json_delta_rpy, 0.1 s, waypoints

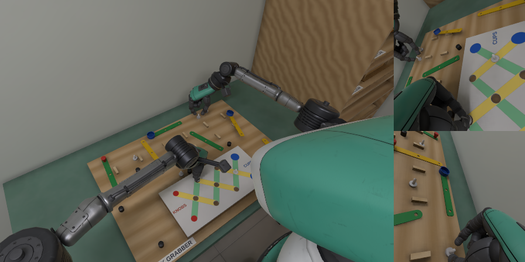R 683 -223 840, 0 0 -100, 58 81 0, 6, tips 15 32 124, 15 62 125, 6 43 74, -10 40 66, -21 39 60. L 437 -36 855, -7 10 -99, -56 82 13, 0, tips 16 -39 124, 16 -55 125, 7 -45 62, -10 -43 55, -22 -42 51. Base. Camera 109 220 1502, 54 -41 -73, -59 -81 2

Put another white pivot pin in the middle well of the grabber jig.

{"right": {"position": {"x": 0.3, "y": 0.0, "z": -9.8}, "rotation": {"roll": 0.3, "pitch": -0.1, "yaw": 0.0}, "grip": 0.01, "thumb": {"thumb_x": 0.0, "thumb_y": 4.0, "thumb_z": 0.0}, "index": {"index_x": 1.0, "index_y": -4.0, "index_z": 0.0}, "middle": {"middle_x": -0.1, "middle_y": 0.3, "middle_z": -0.6}, "ring": {"ring_x": -0.1, "ring_y": -0.1, "ring_z": 0.0}, "little": {"little_x": 0.3, "little_y": 0.1, "little_z": 0.1}}, "left": {"position": {"x": 0.0, "y": 1.8, "z": -3.2}, "rotation": {"roll": 0.0, "pitch": -0.3, "yaw": -0.3}, "thumb": {"thumb_x": 2.0, "thumb_y": -12.1, "thumb_z": -4.1}, "index": {"index_x": 1.8, "index_y": 11.2, "index_z": -4.2}, "middle": {"middle_x": 0.0, "middle_y": 0.0, "middle_z": -0.1}, "ring": {"ring_x": -0.2, "ring_y": -0.3, "ring_z": -0.2}, "little": {"little_x": 0.7, "little_y": 1.0, "little_z": 0.6}}, "base": {"forward": 0.0, "left": 0.3, "turn_left": 0.0}}
